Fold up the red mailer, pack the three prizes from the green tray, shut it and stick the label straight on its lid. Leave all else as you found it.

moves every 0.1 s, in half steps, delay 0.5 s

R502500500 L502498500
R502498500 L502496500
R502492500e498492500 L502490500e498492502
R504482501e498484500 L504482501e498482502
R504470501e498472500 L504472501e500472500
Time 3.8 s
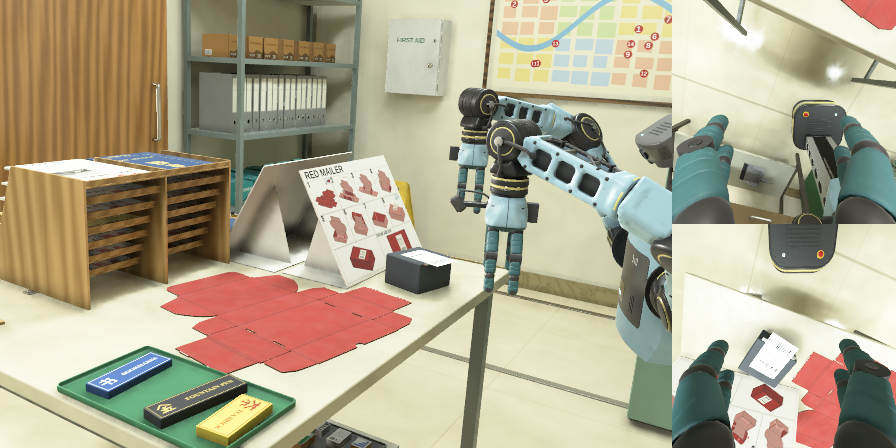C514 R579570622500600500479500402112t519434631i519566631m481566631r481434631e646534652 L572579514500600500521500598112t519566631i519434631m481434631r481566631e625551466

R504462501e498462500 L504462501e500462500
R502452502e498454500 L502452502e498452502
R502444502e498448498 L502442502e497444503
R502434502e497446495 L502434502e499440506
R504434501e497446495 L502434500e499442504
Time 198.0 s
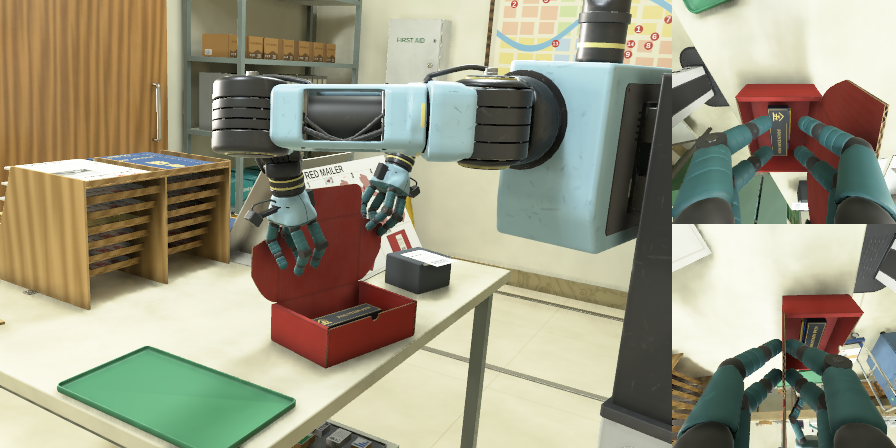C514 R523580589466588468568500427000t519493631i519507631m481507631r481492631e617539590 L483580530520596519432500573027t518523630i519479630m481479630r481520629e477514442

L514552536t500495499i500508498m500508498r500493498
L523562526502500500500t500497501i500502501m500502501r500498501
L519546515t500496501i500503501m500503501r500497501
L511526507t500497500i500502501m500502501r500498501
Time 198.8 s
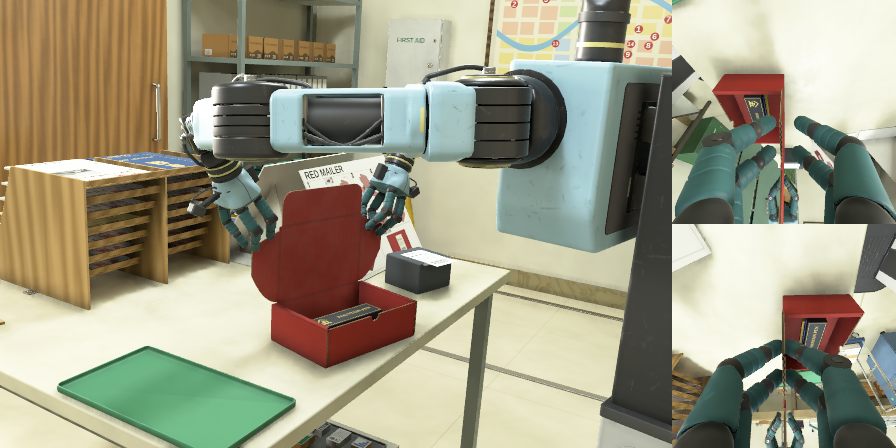C514 R523580588466588468568500427000t519493630i519506631m481506630r481494631e617539590 L469578538535588531432500573015t518517631i519485630m481485630r481515630e477518450

Lt500495500i500505500m500505500r500496500
Lt500495500i500505500m500505500r500495500
Lt500500499i500499500m500499500
Lt500495497i500507496m500508496r500494497
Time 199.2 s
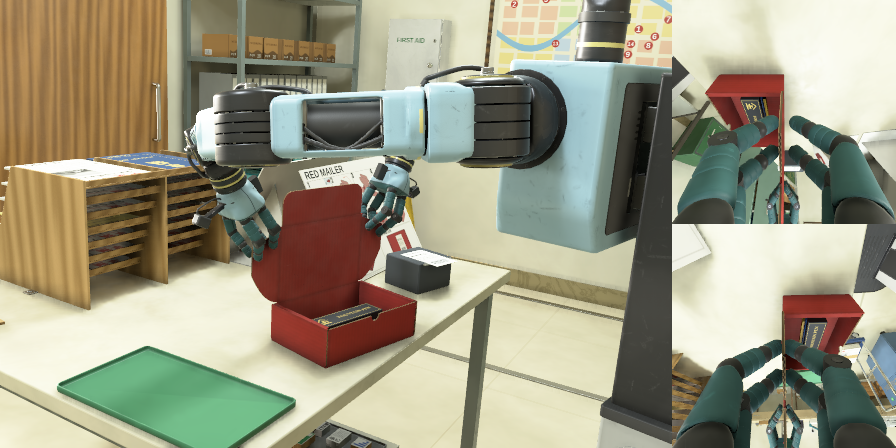C514 R523580589466588468568500427000t519493630i519506631m481506630r481494631e617539590 L470580539534588532432500573008t518512631i519488631m481488631r481512631e477518450

Lt500487493i500520489m500520489r500483490
Lt500481490i500529482m500530482r500474483
Lt500481489i500530481m500530481r500473482
hold
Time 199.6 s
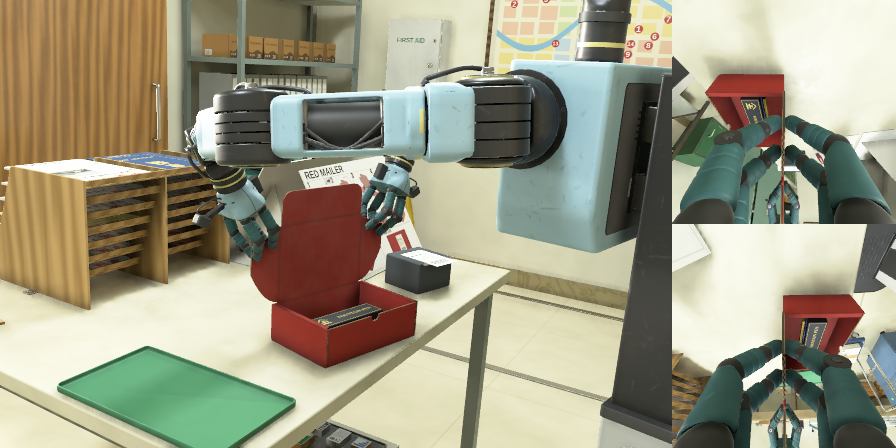C514 R523580589466588468568500427000t519493630i519506631m481506630r481494631e617539590 L470580539534588532432500573001t518508631i519490632m481490632r481507631e477518450

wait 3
L502496498
hold
hold
R508498494500526500500 L512498494500474500500
R511500486500552500500 L518498492500448500500
R515498479500572500500 L525498487500428500500
R516496473500578500500 L530496486500422500500
R513498470500580500500 L532498487500420500500
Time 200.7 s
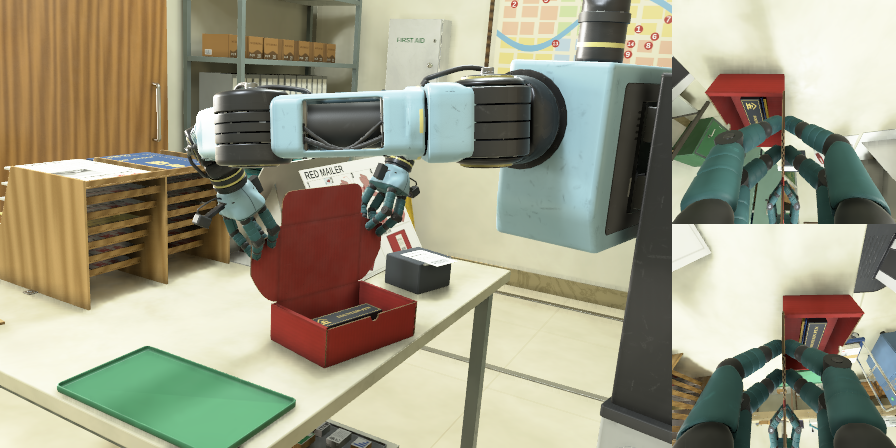C514 R523580589466588468568500427000t519493630i519506631m481506630r481494631e617539590 L470580539534588532432500573000t518506630i519493630m481493630r481505630e477518450

R507500471500580500500 L531498491500418498500
R501500469500580500500i500472482m500472481r500529481 L530500495500418498500
R499500469500580500500 L531500497500420498500
R497498467500582500500 L533498501500420500500e499488514
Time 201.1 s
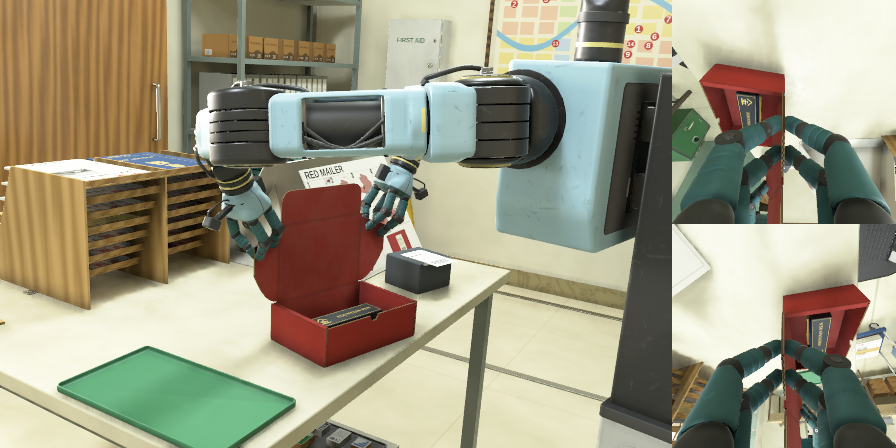C514 R524580588460588476550500414000t519493630i519506630m481506630r481494631e622540591 L471580538526589538418500557000t519506630i519493630m481493630r481505630e477517444

R495498468500582500500 L532498503500420500500e498490526
R491498469500582502500 L531498509500418500500e498492545
R488500471500580502500 L528500511502420502500
R486500472502578502500 L528500513503422503500
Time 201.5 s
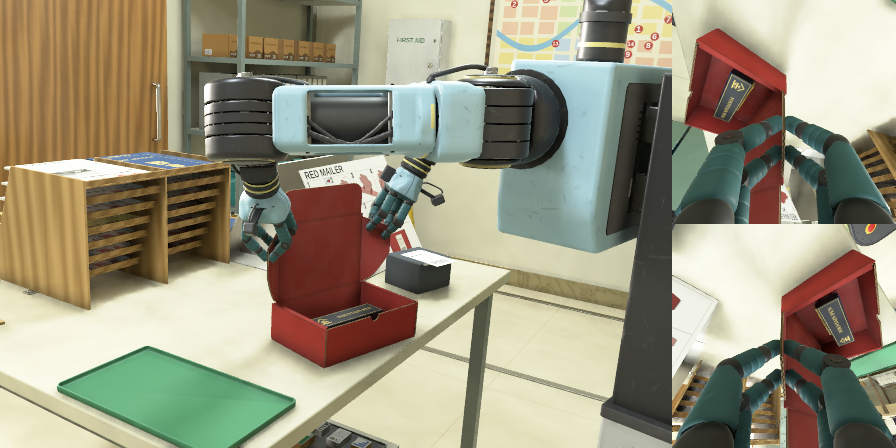C514 R526580584454589497507500400000t519492630i519505630m481506630r481494631e627541590 L475580537506589546401500514000t519506630i519493630m481493630r481505630e477515437

R490502471505572505500 L527502508507428506500
R501508467513554515500 L532508495516446512500
R517516463523534526500 L535516481526464522500
R530524458532516532500 L538524468534482530500
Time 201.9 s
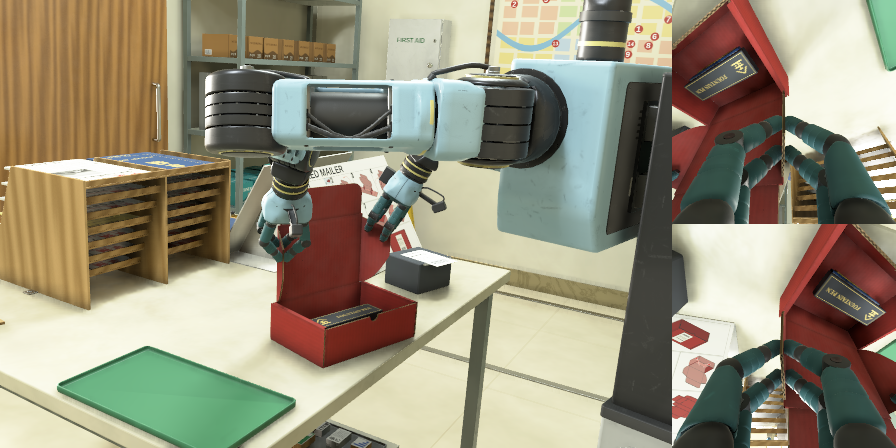C514 R525580579458589520457500410000t519492630i519505630m481506630r481494631e619546587 L480580537484589543407500463000t518506630i519493630m481493630r481506630e477513442

R537532457539506538500 L538530461539492536500
R536538459541502538500 L538536461542498538500
R536544461542500538500 L535542463542500540500
R533548464542500538500 L532546466542500540500e514568501
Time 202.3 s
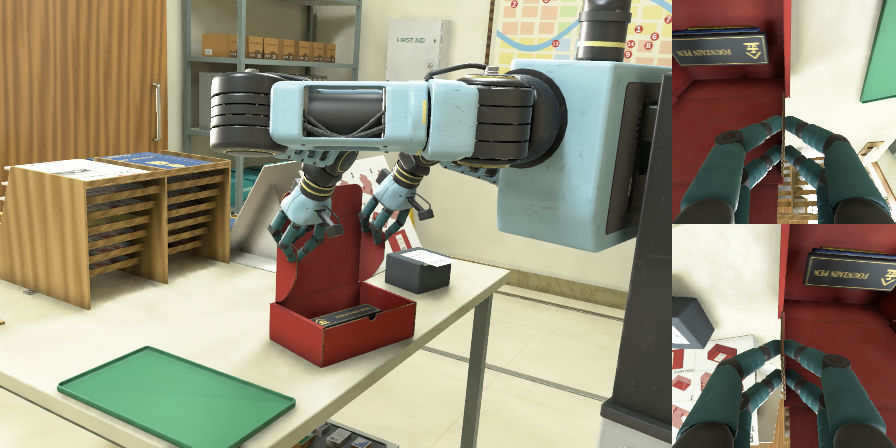C514 R524580575465586538427500432000t519492630i519505630m481506630r481494631e612550583 L484580538465586538427500432000t518506630i519493630m481493630r481505630e477515448

R530552468542500538500 L532548468542500540500e518572510
R527556471542500540500 L529552472542500540500e525578518
R527560473542500540500 L527554473544500539500e534588514
R524562475542500538500 L524556477544500539500e544600504
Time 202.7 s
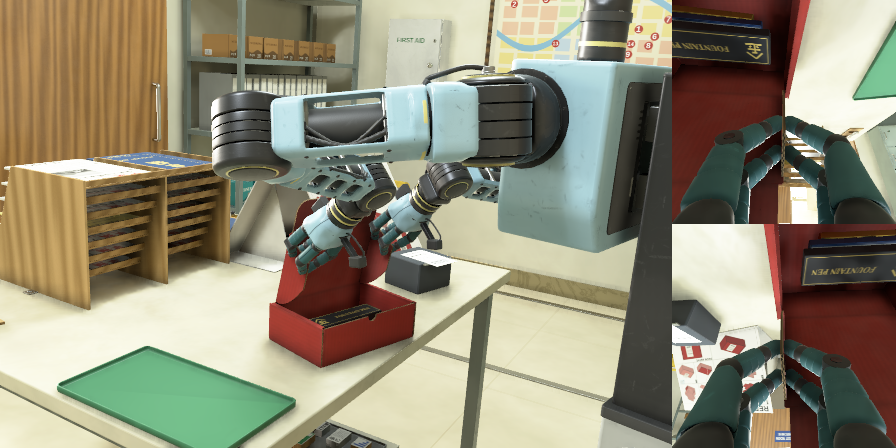C514 R528584569453570554424498435000t519492630i519505630m481507630r481494631e618554581 L489584533449570550431501428000t518506630i519493630m481493630r481505630e477521445

R521560478539500536500 L523554479541502538500e550600495
R514544485529498527500m500471480 L518540486529502527500e541574493
R509526490
L505506497507500506500
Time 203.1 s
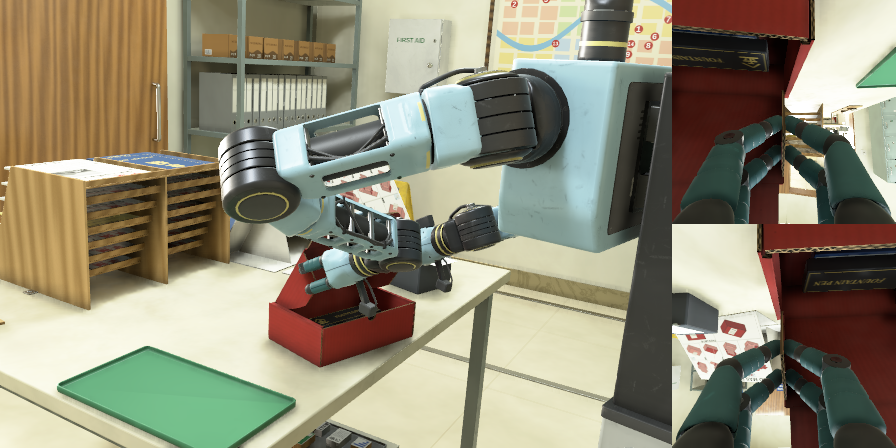C514 R533592564439539569424497435000t518492630i519505630m481507630r481494631e623561575 L494592528435540565430503428000t518506630i519493630m481493630r481505630e481537447

hold
L502498498
hold
R503502497500500498500t500510495i500485492m500484491r500516492 Lt500491496i500515492m500516492r500485492
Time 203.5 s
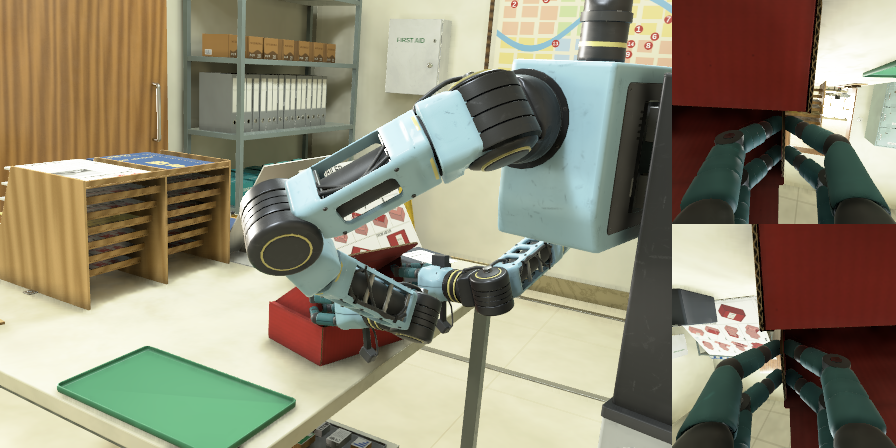C514 R536599561435514575424496435000t518493630i519505630m481506630r481494631e623565571 L497600525431514571429504430000t518506630i519493630m481493630r481506630e487548446

R505500495t500499500i500499500m500501500r500501500 L503496497498500500500t500501500i500501500m500501500r500501500
Rt500498500i500502500m500502500r500498500 L505496497t500502500i500498500m500498500r500502500
R506500493498500498500t500497500i500504500m500504500r500496500 L505496495t500503500i500496500m500496500r500504500
R508498494t500491500i500513500m500510500r500489500 L507496495498500498500t500510500i500489500m500489500r500510500
R509496490498500498500t500487500i500514500m500512500r500486499 L508496494t500513500i500488500m500489500r500513500
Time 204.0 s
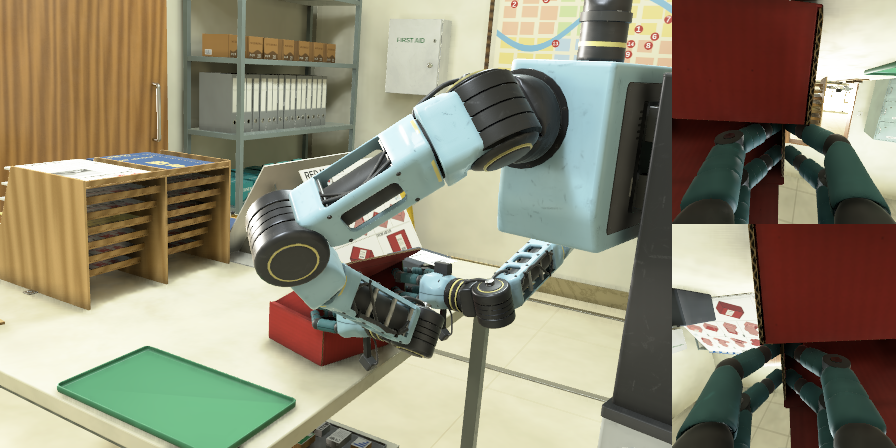C514 R536600561434510574425495434000t518492630i519505630m481506630r481494631e623566570 L498601525430510571429505430000t518506630i519493630m481493630r481506630e488550446

R517490481497500495500t500490500m500509500r500490500 L515492487497500497500t500512500
R528482467494498490500t500497500i500505500r500495500e507498504 L522486474495500497500t500505500i500495500r500505500e501502469
R534472450494490480500t500497500i500505500m500505500r500496500e512492511 L518478457488508499500t500504500i500495500m500494500r500505500e491484442
R529462435498476463500t500498500i500504500 L495472439481524504500t500502500e479450405
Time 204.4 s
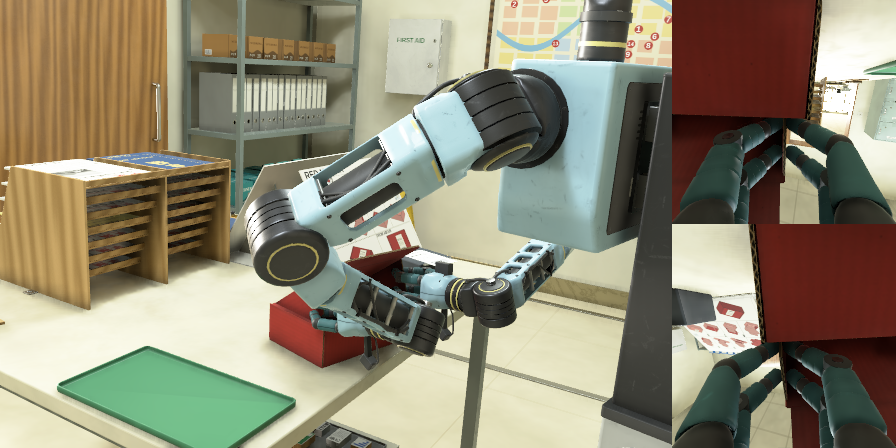C514 R536600560434511574425495434004t518488631i519508631m481510631r481490631e623566570 L498600524430511571429504430004t518510631i519490631m481490631r481510631e488550445

R516464432504460448500t500497500i500505500m500505500r500496500 L464466432475542513500t500504500i500494500m500494500r500505500e472406362
R499476440510446439500i500503500m500503500 L433460433468560521500i500496500e492374320
R488488454513436435500 L419448453464572531500e519360311
R481500465517432434500 L419432479461580536500
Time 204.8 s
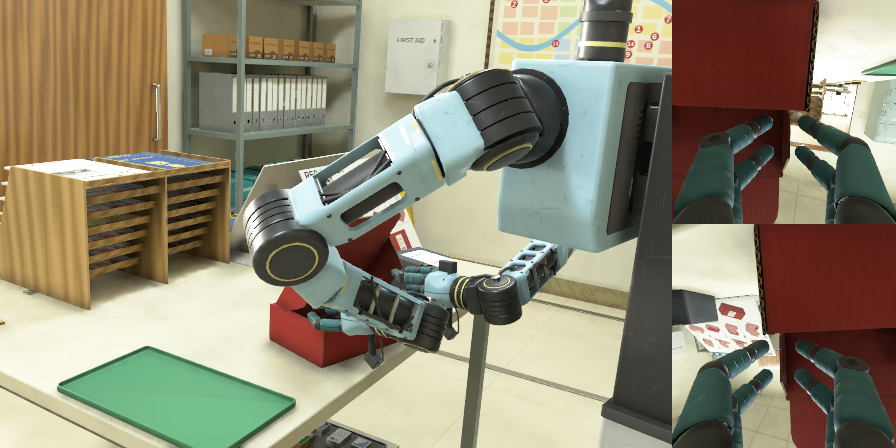C514 R539598557434515573425496433026t518478631i519520631m481520631r481479631e624566570 L500599522431515571429504430027t518522631i519480631m481480631r481521631e488550441

R481504475516434438500 L434424501461580536500t500501500i500498500m500499500r500502500
R483508484514440446500 L451422516466574533500m500499500
R485508493511448451500 L468424523471566528500r500501500
R486508497510454457500 L478434524471556526500
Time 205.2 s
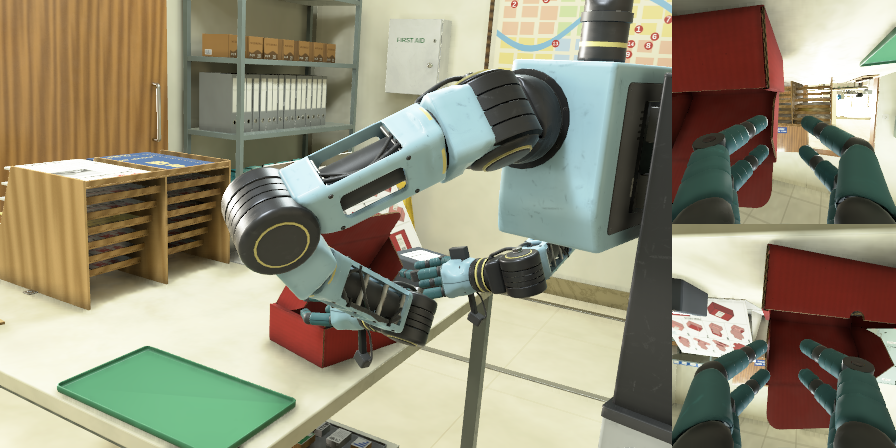C514 R541594546426535558444517419034t518475631i519525631m481525631r481475631e625560576 L495593512448522582415489449036t518526631i519474631m481474631r481526631e485532416

R490508500509460461500 L489442520472548524500
R491508502508464465500 L500446516477544521500
R495510503507466469500 L511446517481544518500
R494512507508464465500 L524442522484546517500
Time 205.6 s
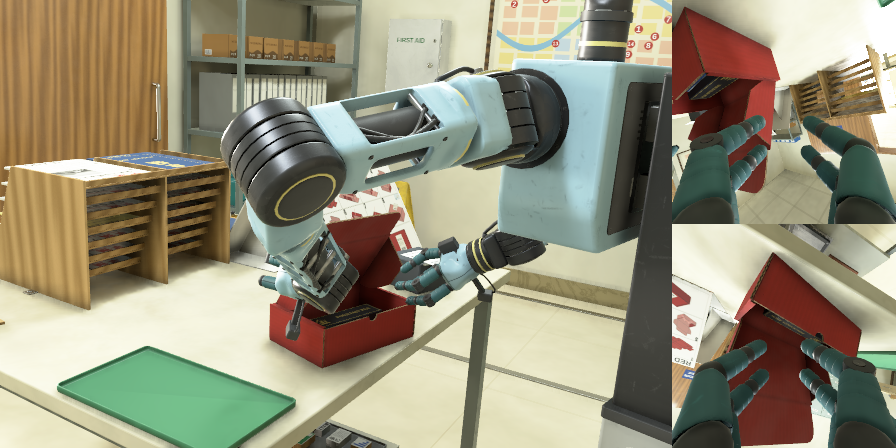C514 R538595541425556535485537408034t518475631i519525631m481525631r481475631e623552584 L485582513482533593407465494039t518527631i519472631m481473631r481528631e492518399

R492518508512454456500 L544432533481552520500e479498530
R487518511513450452500e447440517 L566426544476554523500e465504545
R490512508508462463500 L594430556479548522500e457506564
L601444560482536516500
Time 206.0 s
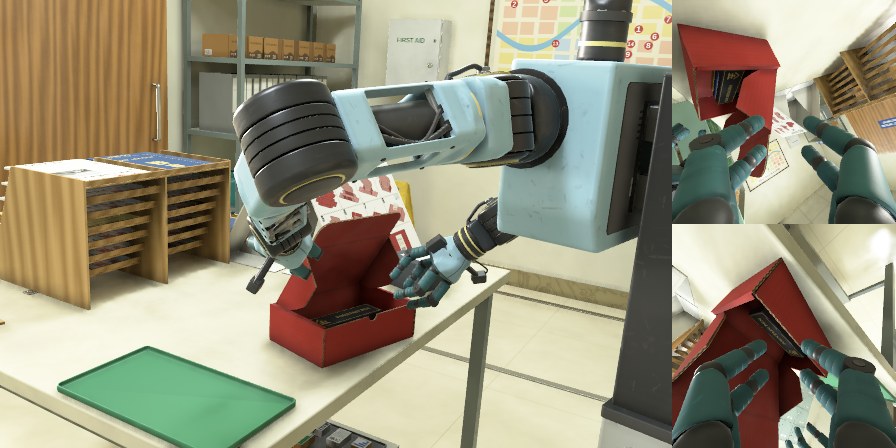C514 R536597541433571522515542411034t518475631i519525631m481525631r481475631e620545588 L483573516502546589415455525039t518528631i519472631m481473631r481528631e493515398

L577464542491520510500
L542480522497510505500
hold
hold
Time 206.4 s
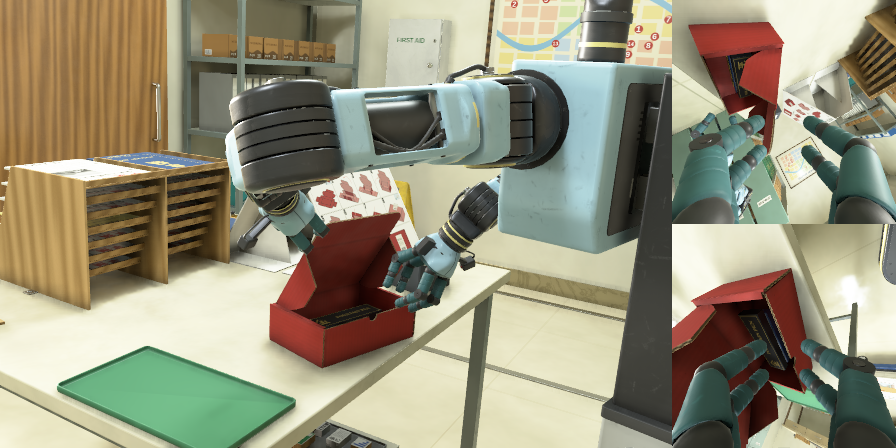C514 R535600542445582513543542420035t518475631i519525631m481526631r481475631e615539590 L489564520519555581429450550039t518528631i519472631m481473631r481528631e490515402

L502500498500500500500
hold
hold
hold
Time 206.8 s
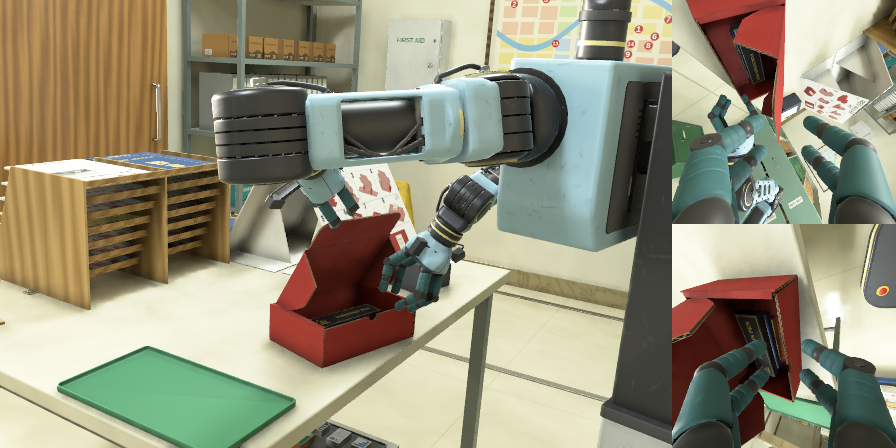C514 R534601543451587510553538424035t518475631i519525631m481525631r481475631e612535591 L502557528526563573442450564039t518528631i519472631m481473631r481528631e484516411

hold
hold
R504500501 L502500500
hold
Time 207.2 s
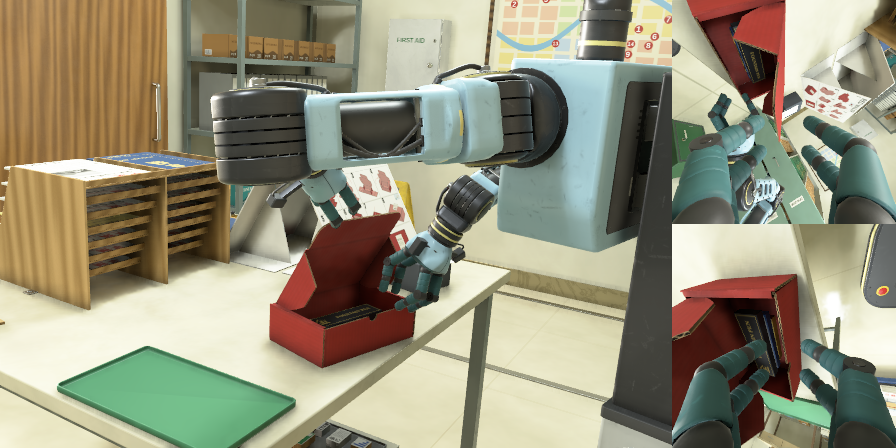C514 R534601542451587510553538424035t518475631i519525631m481525631r481475631e612535591 L502557527527563573442450564039t518528631i519472631m481473631r481528631e484516411

L504500501
hold
hold
R502498498
Rt500502500i500498500m500498500r500503500 Lt500498500i500502500m500502500r500498500
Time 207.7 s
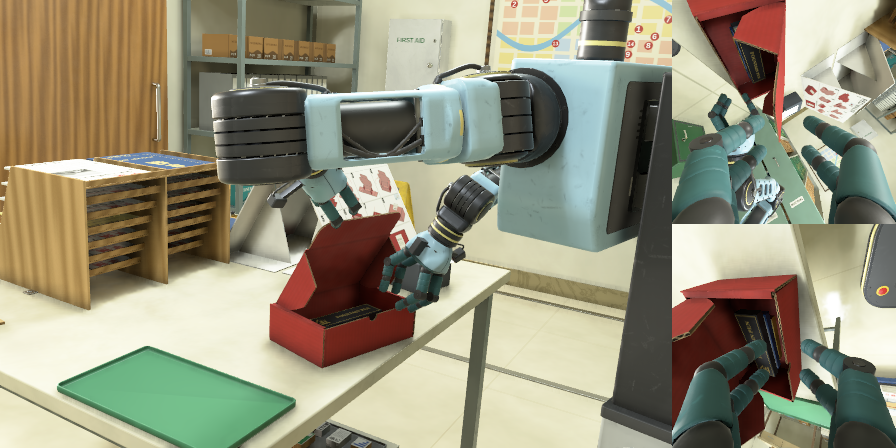C514 R534601543451587510553538424035t518475631i519525631m481525631r481475631e613535591 L502557528527563573442450564039t518528631i519472631m481473631r481528631e484516411

R498508500t500505500i500495500m500495500r500505500 L506506499503502503500t500497499i500505499m500505499r500495499
R494524501r500505500 L512516501507502506500t500499500i500501500m500501500r500499500
R489538502500502500500t500501500i500498500m500498500r500502500 L516524502508504508500t500496500i500504500m500504500r500495500
R485542501t500506498i500490497m500490497r500511497 L519528506508504508500i500504501m500504501
R485544501t500501499i500497499m500498499r500503499 L520530513507504506500t500496500
R485542501500502500500t500506498i500490497m500491497r500510497 L520532521505502505500i500503500m500503500r500497500
R490534500t500502501i500498501m500498501r500502501 L518532529t500492498i500513496m500513496r500487496
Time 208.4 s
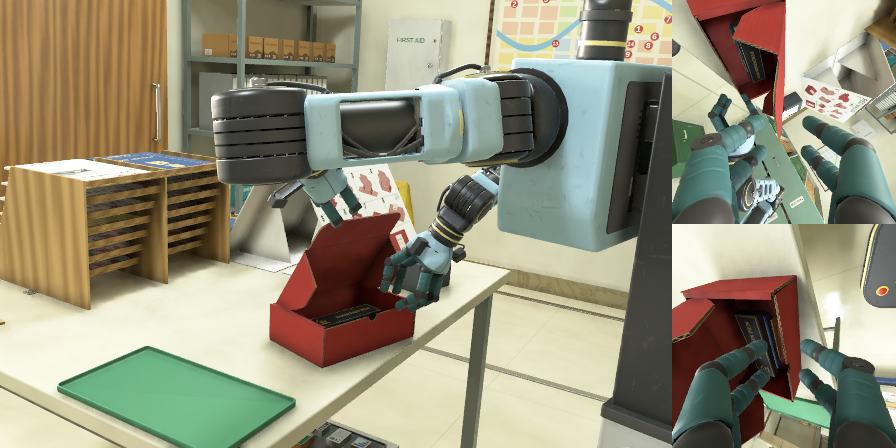C514 R534602543451587510553538424029t518478631i519523631m481523631r481478631e612536590 L503557528527562573443449564035t518526630i519474630m481475631r481525631e484516411

R496520499500502500500m500499502 L519530533t500499500i500503499m500503499r500498500
Rt500501502i500499502m500500502r500501502 L519530535502500502500t500501501i500499501m500498501r500502501
Rt500503501i500498501m500498501r500503501 L519530535t500501502i500498502m500499502r500502502
Rt500504500i500497500m500496500r500504500 L517528524505500503500t500497501i500502501m500503501r500497501
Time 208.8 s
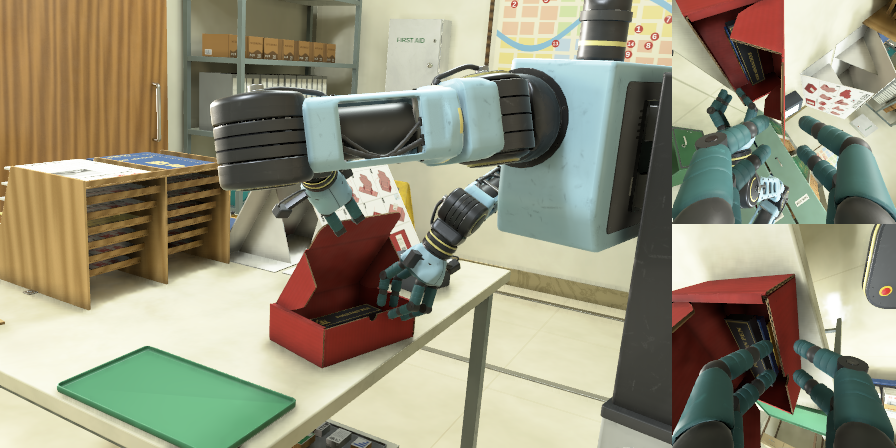C514 R532609543452587511552538424019t518481630i519517630m481517630r481484630e610539588 L505562529526560576446444563028t518522631i519478631m481479631r481522631e484518413

Rt500505500i500496500m500495500r500505500 L517522508507498506500t500495500i500504500
Rt500505500i500496500m500495500r500505500 L513514495507498506500t500494500i500505500m500505500r500495500
Rt500505500i500496500m500495500r500505500 L510506492505500505500t500494500i500505500m500505500r500500499
Rt500505500i500496500m500495500r500499500 Lt500494500i500505500m500505500r500501500
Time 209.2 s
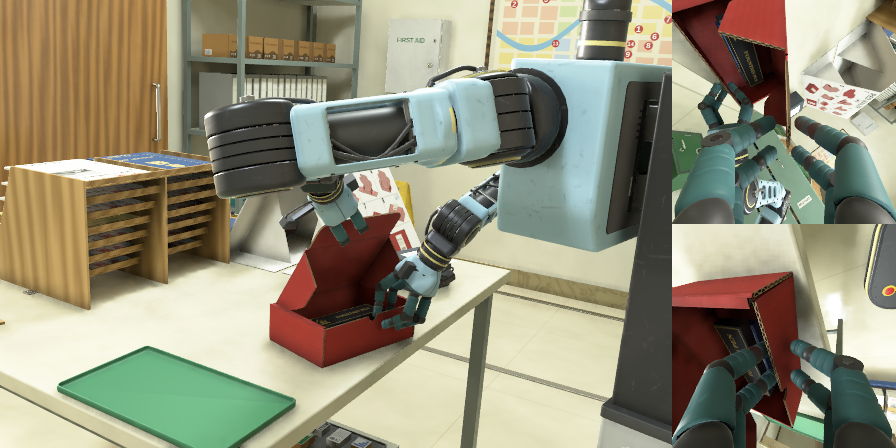C514 R530612543452587511552538423014t518484631i519514631m481515631r481487631e609541587 L508567535525560576447442563022t518520631i519482630m481482631r481518631e481521419

Rt500501500i500498501m500501500r500499500 Lt500500499i500505500m500505500
Rt500507496i500490495m500489495r500513494 Lt500501499i500505500m500505500
Rt500515492i500479488m500478487r500525487 Li500505500m500505500
Rt500521488i500471480m500470480r500531480 Li500505500m500504500
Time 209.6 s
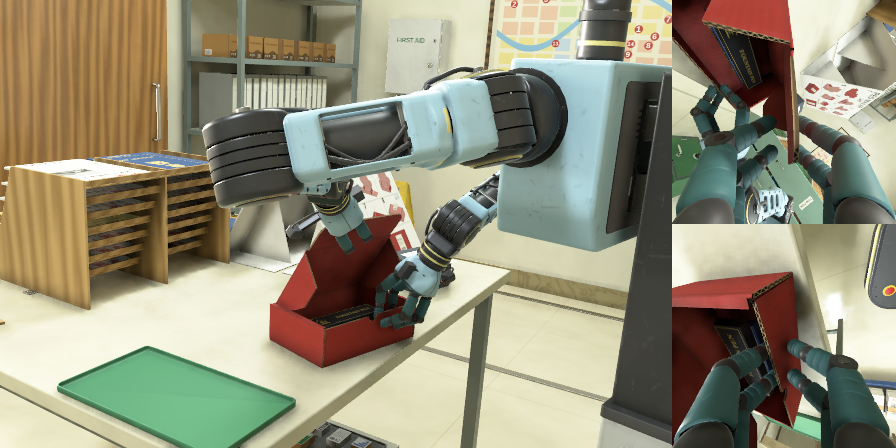C514 R530612543452587511552538423004t518490631i519510631m481510631r481491631e609541587 L510571537523558578448439560012t518515631i519486631m481487631r481515631e481523420

Rt500519489i500472482 Lt500495498i500507497m500507496r500491497
Rm500472482r500529481 Lt500487495i500517490m500518490r500479491
Ri500474483m500473483 Lt500501500i500499500m500500501r500496500
Lt500498500i500506498m500506498r500495499
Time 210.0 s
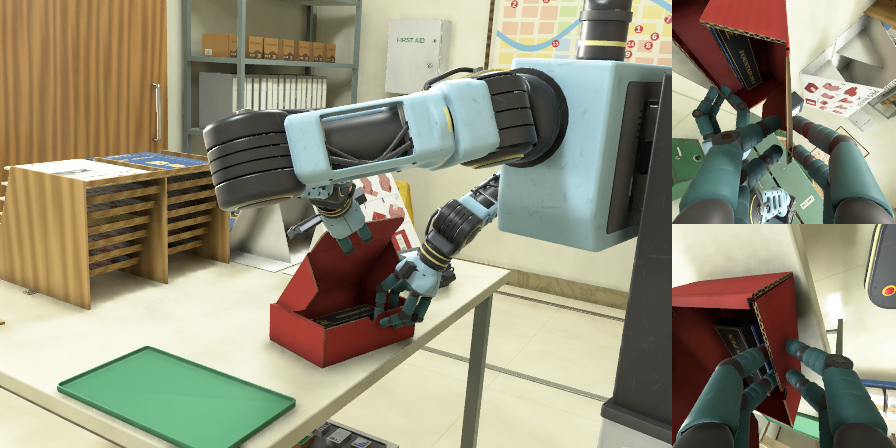C514 R530612543452587511552538423000t518492631i519508631m481508631r481492631e609541587 L510571536523557579449438560006t518513631i519491631m481492631r481516631e482523420

Lt500490496i500518491m500517491r500484493
Lt500482491i500528482m500527481r500473484
Lt500482490i500527481m500526481r500472483
Li500526482
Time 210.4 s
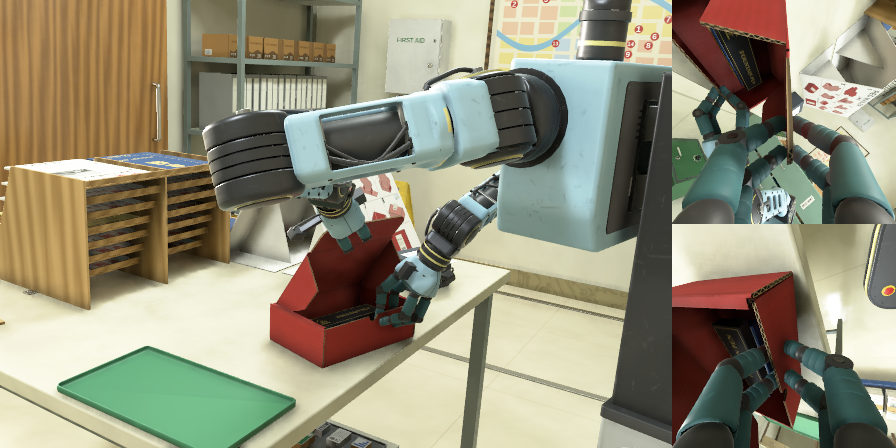C514 R530613543452587511552538423000t518493630i519507630m481507630r481493631e609541587 L510571536523557579449438560000t518512630i519495630m481497630r481513631e482523420

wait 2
R502500500 L508508494514502520500
L513516489528506537500
R502502500 L516522485537508545500
L516520485533508543500
R500502500 L513518489530506538500e532558468
L512518492528506537500t500484492m500523483e548580462
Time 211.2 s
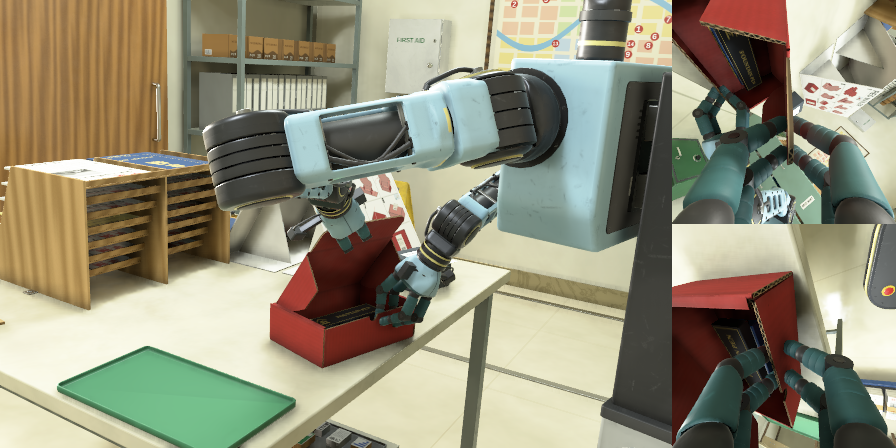C514 R530613543452587511552538423000t518493630i519507630m481507630r481493631e609541587 L510571536523557579449438560000t518510630i519497630m481499630r481512630e482524420

L509518496527504535500e567600458
L505518495526502537500e584606458
Rm500475484r500530480 L503520497526500537500e593602462
L501524496531498544500i500528481m500522485e610602466
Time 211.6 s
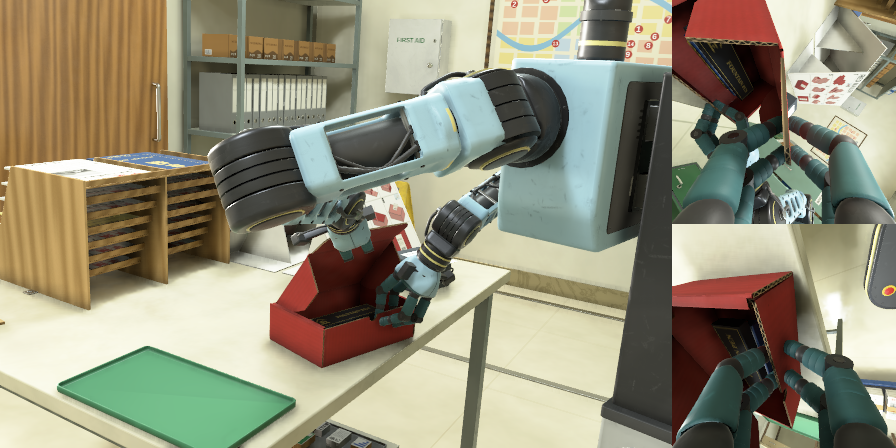C514 R530613543452587511552538423000t518493630i519506630m481507630r481493631e609541587 L512574535514546587468419548000t519509629i519496630m481500629r481513630e486530414

L500532498537498554500e623600473
L498536502543494561500
L495538503547492564500
L492534508547490564500
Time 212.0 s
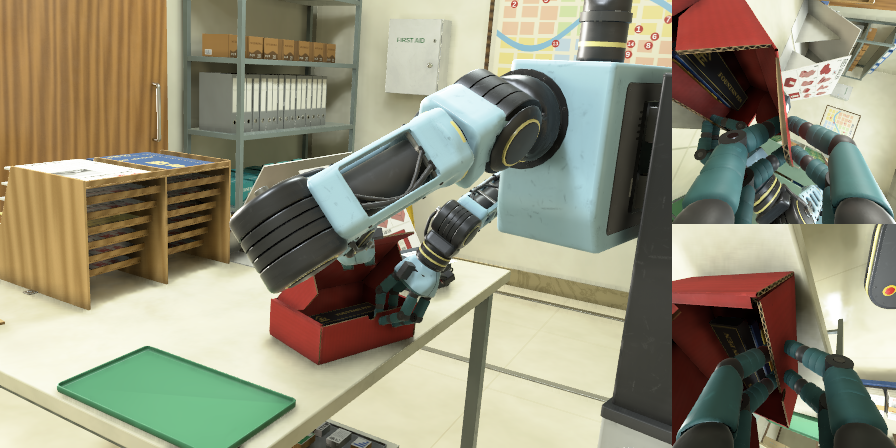C514 R530613543452587511551538423000t518493630i519507630m481506630r481493631e609541587 L513576534510536593483409538000t519509629i519496630m481500628r481513630e493542409

R502502498 L489532514547490564500t500487493i500530479
L483526521547488562500
L479522528548486560500i500531477
L474514531547486556500
